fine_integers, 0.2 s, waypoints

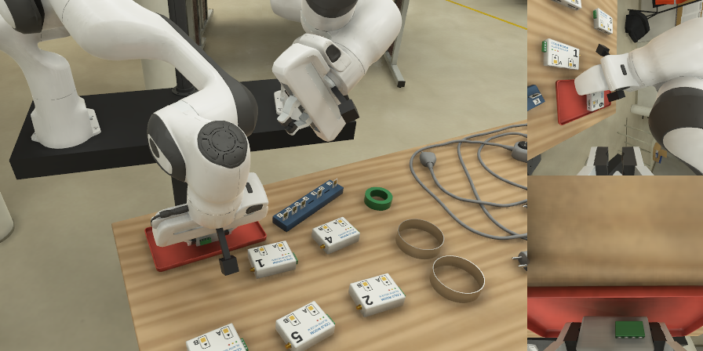R 651 -25 34, -37 -7 -93, 17 -98 1, 55. L 594 138 219, 35 -76 -55, 10 -55 83, 12. Camera 1254 -74 610, -78 20 -59, 23 97 1
65077,-2484,3378,30331,2623,-5867,5488,59372,13763,21908,21479,3186,3263,1200

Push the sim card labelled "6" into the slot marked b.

65103,-2451,2313,30333,2623,-5877,4481,59377,13774,21899,21479,3184,3260,1200
